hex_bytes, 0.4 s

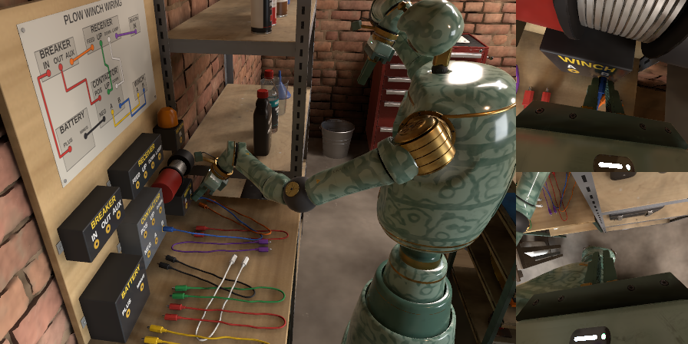R 309 376 1200, -34 94 2, 6 0 100, 6. L -204 735 1124, -64 77 9, 15 0 99, 14. Base. Camera 794, 0 50 87, 100 0 0

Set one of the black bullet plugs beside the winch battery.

800800800800800800ED37FC7FE7F38037F6803C8E7FC7FF801
